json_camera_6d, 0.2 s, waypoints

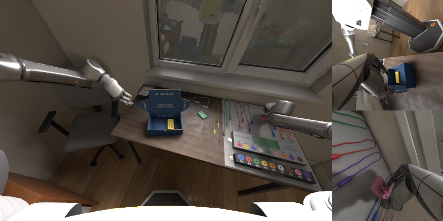R 729 39 814, 47 63 61, 16 -74 65, 25, tips 13 20 134, 16 74 135, 7 48 68, -11 47 60. L -216 -58 668, 46 30 84, -58 -61 54, 20, tips 14 -25 134, 17 -76 135, 7 -47 80, -11 -43 72. Base. Head 0 49. Camera 705, 0 -66 -75
{"right": {"position": [0.729, 0.039, 0.814], "rotation": [-0.866, 0.209, 0.453, 0.159, -0.745, 0.648], "gripper": 0.025, "thumb": [0.013, 0.020, 0.134], "index": [0.016, 0.074, 0.135], "middle": [0.007, 0.048, 0.068], "ring": [-0.011, 0.047, 0.060]}, "left": {"position": [-0.216, -0.058, 0.668], "rotation": [-0.673, 0.732, 0.106, -0.581, -0.612, 0.536], "gripper": 0.020, "thumb": [0.014, -0.025, 0.134], "index": [0.017, -0.076, 0.135], "middle": [0.007, -0.047, 0.080], "ring": [-0.011, -0.043, 0.072]}, "base": [0.000, 0.000, 0.000], "head": [-0.001, 0.849]}

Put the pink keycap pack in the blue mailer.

{"right": {"position": [0.640, 0.017, 0.780], "rotation": [-0.876, 0.343, 0.340, -0.041, -0.755, 0.655], "gripper": 0.010, "thumb": [0.014, 0.032, 0.132], "index": [0.018, 0.063, 0.132], "middle": [0.007, 0.048, 0.068], "ring": [-0.011, 0.046, 0.061]}, "left": {"position": [-0.216, -0.058, 0.667], "rotation": [-0.673, 0.732, 0.107, -0.581, -0.612, 0.536], "gripper": 0.020, "thumb": [0.014, -0.025, 0.134], "index": [0.016, -0.076, 0.135], "middle": [0.007, -0.047, 0.080], "ring": [-0.011, -0.043, 0.072]}, "base": [0.000, 0.000, -0.001], "head": [0.001, 0.849]}
